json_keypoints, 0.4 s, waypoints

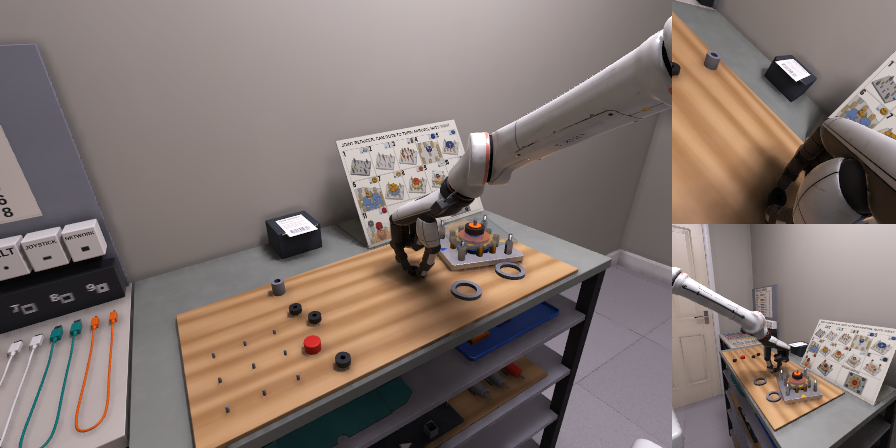R 606 -126 834, 0 0 -100, 100 0 0, 8, tips 21 45 176, 22 88 178, 9 61 97, -14 57 86, -30 57 78. Base. Camera 187 414 1257, 71 -56 -42, -65 -76 -8
{"arm": {"points": [606.0, -125.9, 953.7, 592.0, -126.5, 833.7, 620.4, -126.3, 833.7], "thumb": [21.3, 45.0, 176.5], "index": [22.2, 87.8, 177.6], "middle": [9.2, 61.5, 96.7], "ring": [-13.9, 57.2, 86.2], "little": [-29.5, 57.1, 78.0]}, "base": [0.0, 0.0, 0.000]}

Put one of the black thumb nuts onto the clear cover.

{"arm": {"points": [610.8, -144.9, 1002.8, 601.3, -145.5, 882.8, 621.3, -145.4, 882.9], "thumb": [22.3, 51.0, 175.2], "index": [22.5, 82.3, 176.0], "middle": [9.2, 61.7, 91.6], "ring": [-14.1, 58.5, 81.0], "little": [-29.9, 58.0, 73.9]}, "base": [-0.1, 0.0, 0.000]}
